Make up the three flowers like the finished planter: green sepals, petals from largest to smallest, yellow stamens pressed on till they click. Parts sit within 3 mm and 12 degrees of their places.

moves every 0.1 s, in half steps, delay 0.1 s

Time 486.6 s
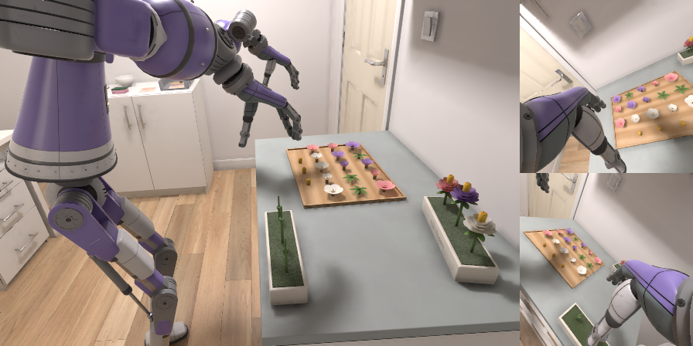C528 R499566420500600500594500534096t515488623i521606624m504606625r487607622e443498346 L511564519500600500406500466096t515512623i521394624m504394625r487393622e428543549

hold
B500501498
B501502492
B501504484
B502506475
B502508467
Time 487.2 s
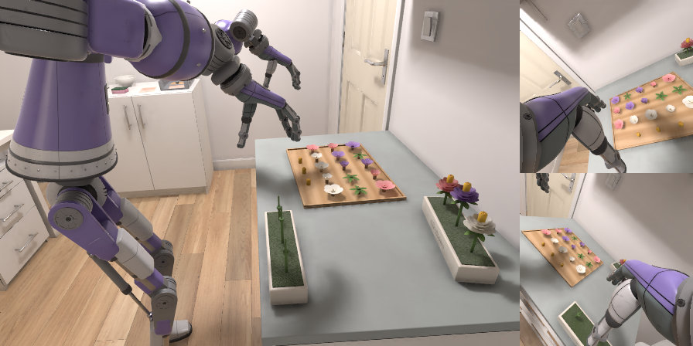C528 R498566418500600500595500532096t515488623i521606624m504606625r487607622e441498345 L512564517500600500405500468096t515512623i521394624m504394625r487393622e430543549

B503509459
B504511451
B504513445
B505515438
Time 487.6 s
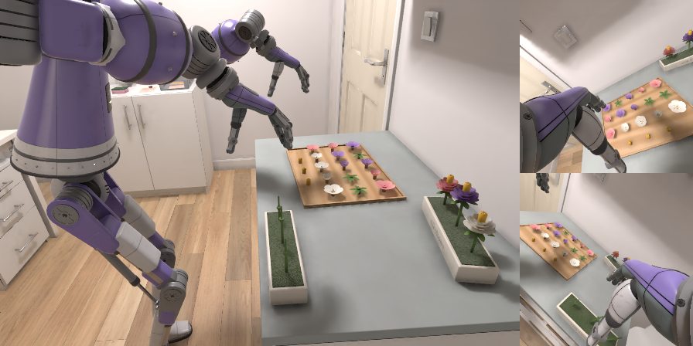C528 R493566409500600500598500521096t515488623i521606624m504606625r487607622e427498344 L518564506500600500402500479096t515512623i521394624m504394625r487393622e440542547

B505516434
B505516429
B506517426
B507518422
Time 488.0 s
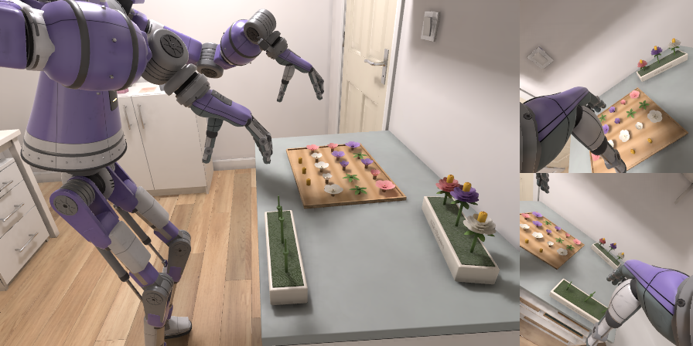C528 R481566396500600500600500501096t515488623i521606624m504606625r487607622e404498345 L524564486500600500400500499096t515512623i521394624m504394625r487393622e456542542

B507519419
B507519417
B507520416
B507520416
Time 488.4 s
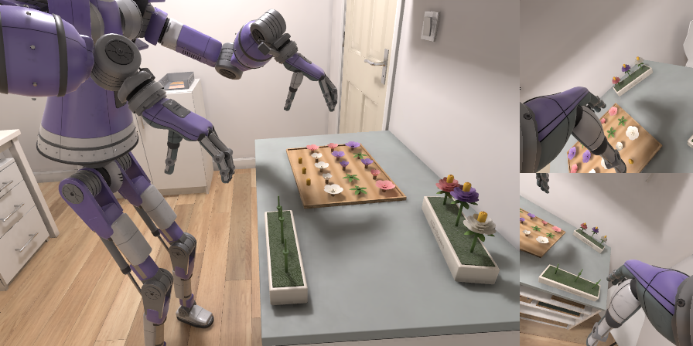C528 R464566383500600500597500478096t515488623i521606624m504606625r487607622e377498352 L528564460500600500403500522096t515512623i521394624m504394625r487393622e475542530

B506519417
B507519417
B507518419
B506517425
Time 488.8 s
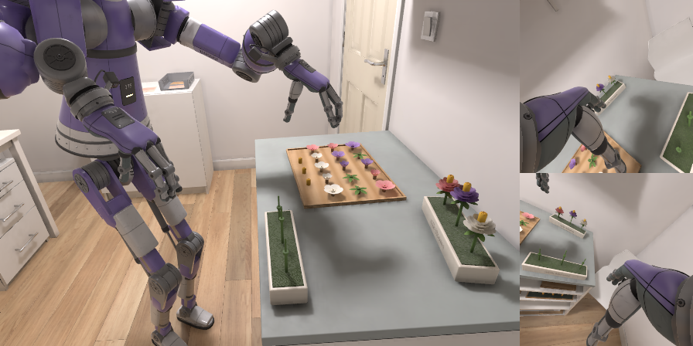C528 R443566375500600500589500454096t515488623i521606624m504606625r487607622e351498366 L524564434500600500411500546096t515512623i521394624m504394625r487393622e490542515

B506517426
B505516433
B505515437
B504513444
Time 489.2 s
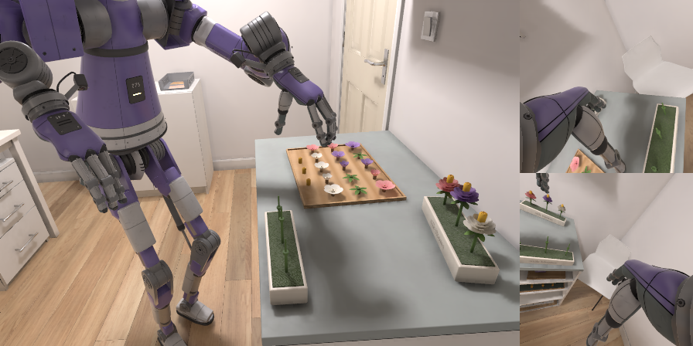C528 R424566372500600500577500436096t515488623i521606624m504606625r487607622e332498383 L515564412500600500423500564096t515512623i521394624m504394625r487393622e500542498

B504512450
B503510457
B502508465
B502506474
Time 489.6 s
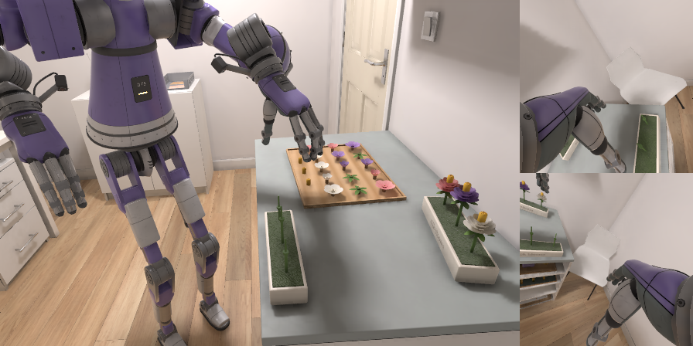C528 R412566372500600500567500426096t515488623i521606624m504606625r487607622e321498397 L508564399500600500433500574096t515512623i521394624m504394625r487393622e505542486

B502505481
B501503489
hold
hold
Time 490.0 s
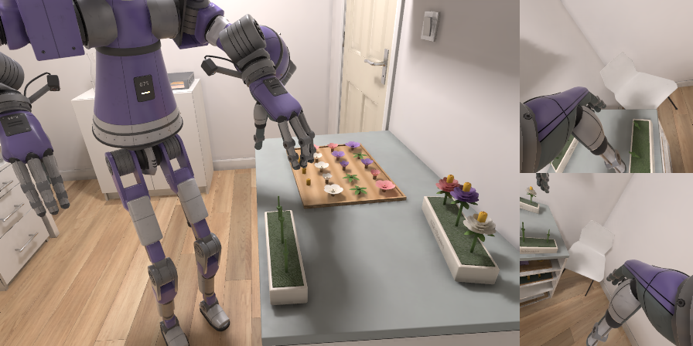C528 R405566373500600500562500421096t515488623i521606624m504606625r487607622e317498403 L503564393500600500438500579096t515512623i521394624m504394625r487393622e506542480

hold
hold
hold
hold
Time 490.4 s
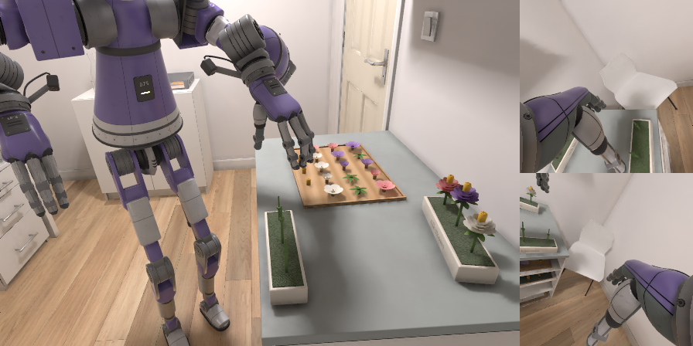C528 R405566373500600500562500421096t515488623i521606624m504606625r487607622e317498403 L503564393500600500438500579096t515512623i521394624m504394625r487393622e506543481

Li498500500m500512501r500507501
Li496500500m500543488r500533498
Li495500500m501558464r502561474
Lm502543455r502554453
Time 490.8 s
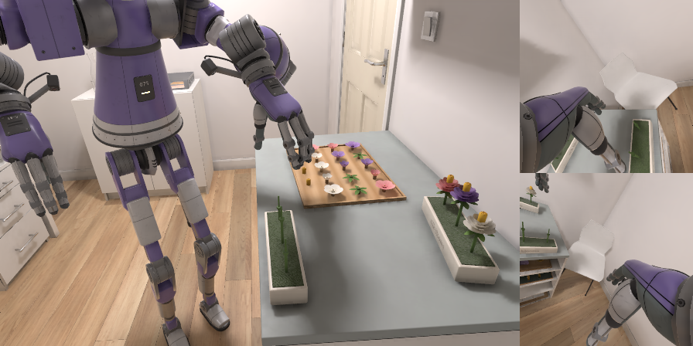C528 R405566373500600500562500421096t515488623i521606624m504606625r487607622e317498403 L503564393500600500438500579093t515512623i519394624m504412624r487406623e506543481

Li498500500m502519466r504528451
Lm501504486r501507474
Lm500502493
Lm500500495r500500495
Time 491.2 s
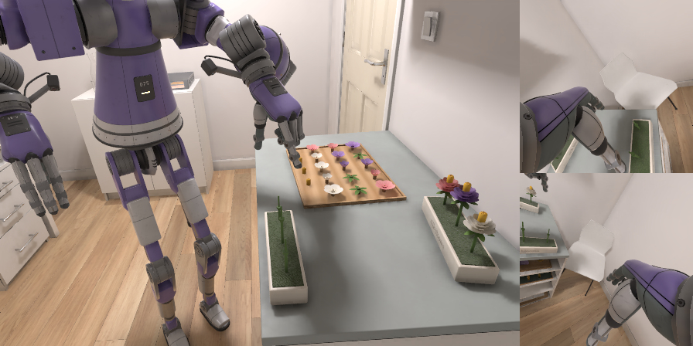C528 R405566373500600500562500421096t515488623i521606624m504606625r487607622e317498403 L503564393500600500438500579071t515512623i516395624m506456580r490459573e506543481

L505504505t500495501i500505501m500500497
L515514518500502500500t500490502i500510502
L533530535500504500500t500488501i500512501
L549544552500506500500t500489499i500513495
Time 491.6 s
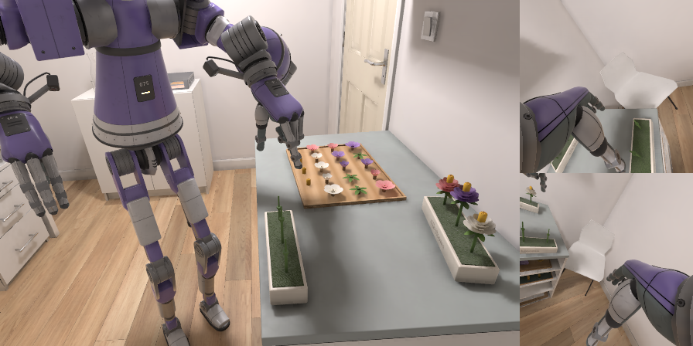C528 R405566373500600500562500421096t515488623i521606624m504606625r487607622e317498403 L504565394500600500439500579064t515507624i515400625m506456574r490460566e507543483

L561556566500508500500t500490494i500511491
L566560571500510500500t500489488i500511484
L566560571500510500500t501489484i501511487
L566560571500508500500t501490488i501510492
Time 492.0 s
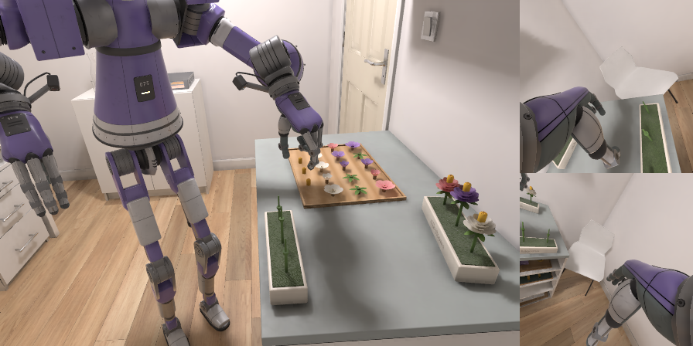C528 R405566373500600500562500421096t515488623i521606624m504606625r487607622e317498403 L515574405500600500443500582043t515494621i516416618m506456575r490460566e511547500

L566560573500508500500t501488493i501510498e515494589
L568562573500508500500t501490497i501505499
L568562573500508500500t501490499i501505500
L566560571500508500500t499499500i500502499
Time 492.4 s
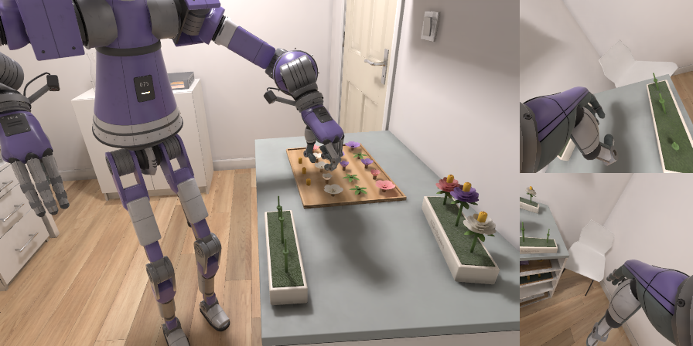C528 R405566373500600500562500421096t515488623i521606624m504606625r487607622e317498403 L531589422500600500449500586019t517478607i517430608m506456575r490460566e514547518

L566560571500510500500t499498498i501508497m500500498r500500498
L568560573500510500500t500504500i500503500m500500499r501500500
L568560573500508500500t501498500i500501501m500500501r500500501
L566560571500508500500t501495499i501504499m501500500r500500501
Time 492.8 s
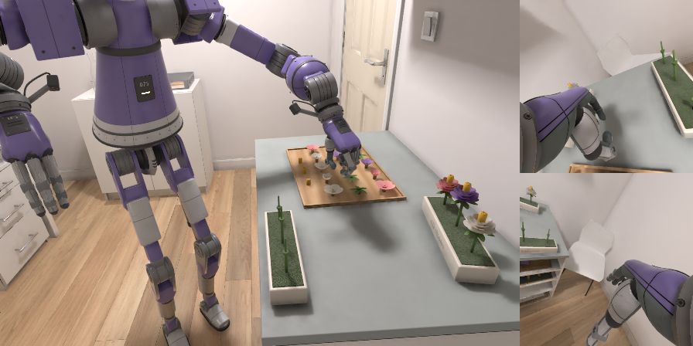C528 R405566373500600500562500421096t515488623i521606624m504606625r487607622e317498403 L545602437500600500455500589013t517474605i518436606m506456573r490460565e515544531

L566562573500508500500t500499500i500499500m500500501
L564562570500508500500t500498500i500502500
L561560566500508500500t500500501i499497501
L549554552500508500500
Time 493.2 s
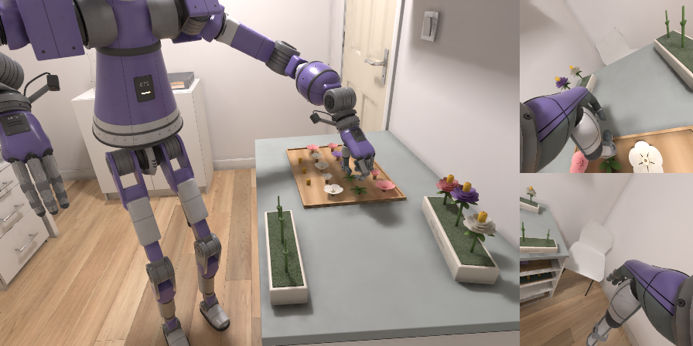C528 R405566373500600500562500421096t515488623i521606624m504606625r487607622e317498403 L559615452500600500460500592011t517472606i518436607m506457574r490460566e514543535

L531542533i500498501
L515528518500502498500
L507516507
hold
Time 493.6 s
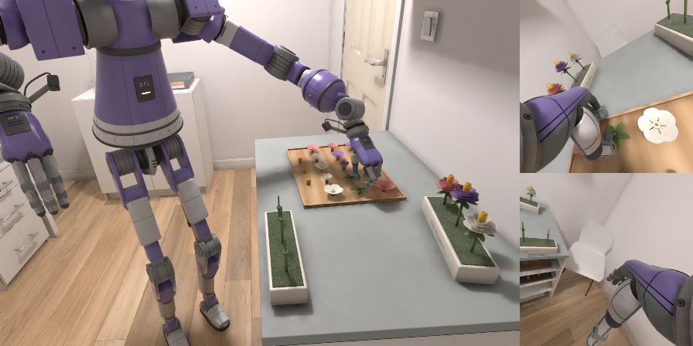C528 R405566373500600500562500421096t515488623i521606624m504606625r487607622e317498403 L567623460499600500463500593011t517471606i518434608m506457574r490460566e513546532

hold
hold
hold
hold
hold
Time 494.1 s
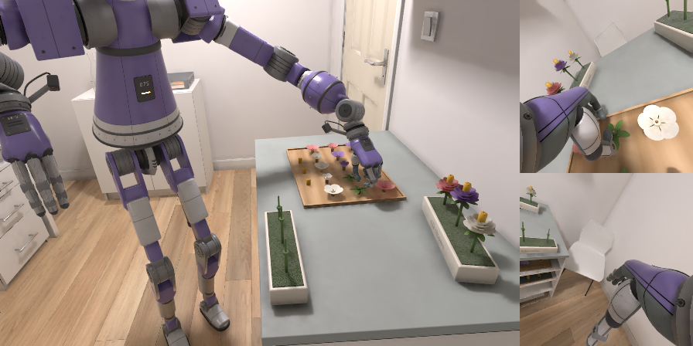C528 R405566373500600500562500421096t515488623i521606624m504606625r487607622e317498403 L567625461500600500463500593011t517471606i518434608m506457574r490460566e513547532

hold
L500502500
L500506502
L500510502
L500512502
L500512500
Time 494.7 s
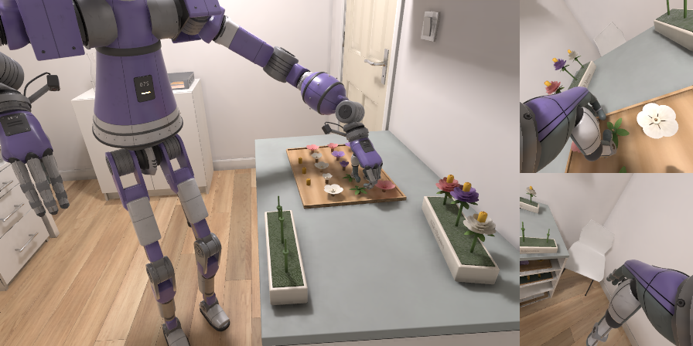C528 R405566373500600500562500421096t515488623i521606624m504606625r487607622e317498403 L567626461500600500463500593011t517471606i518434608m506457574r490460566e513547531

L500512500
L500512500
L500512502
L500512502
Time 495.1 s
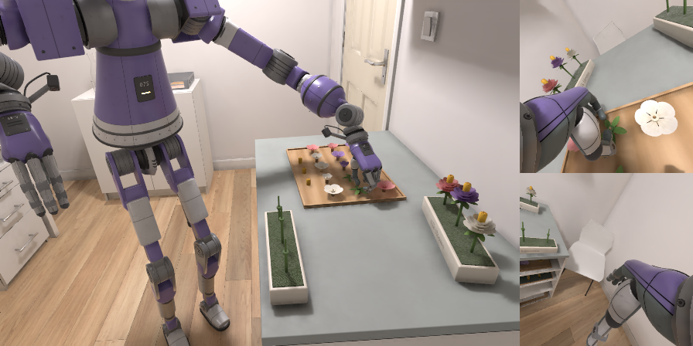C528 R405566373500600500562500421096t515488623i521606624m504606625r487607622e317498403 L567629461500600500463500593011t517471606i518434608m506457574r490460566e512549530

L500512500
L500510498
L502508500
L500500500
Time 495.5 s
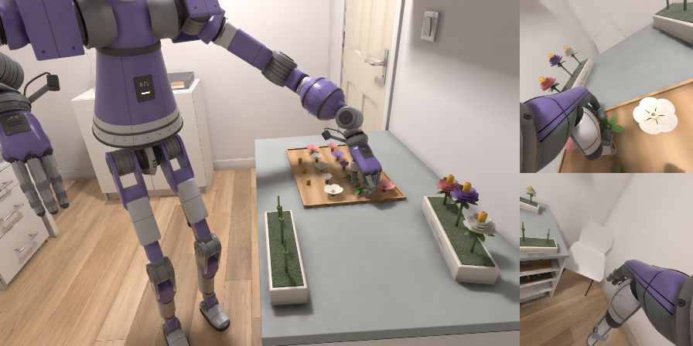C528 R405566373500600500562500421096t515488623i521606624m504606625r487607622e317498403 L567631461500600500463500593011t517471606i518434608m506457574r490460566e511550529

hold
hold
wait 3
Lt500501501
hold
